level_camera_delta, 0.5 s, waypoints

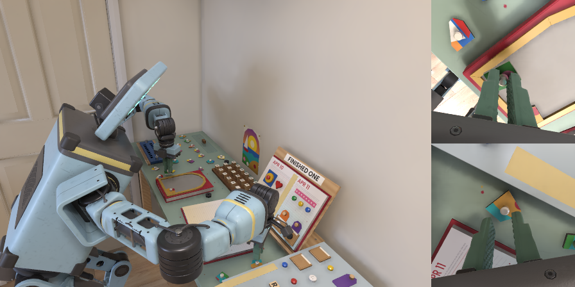R 141 716 722, 0 100 0, -43 0 -90, 21. L -208 690 1199, 0 100 1, 90 0 -44, 11. Base. Camera 769, 0 42 91, 100 -1 0

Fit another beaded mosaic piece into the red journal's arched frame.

R500500500 L489518482499483500497 B500500500
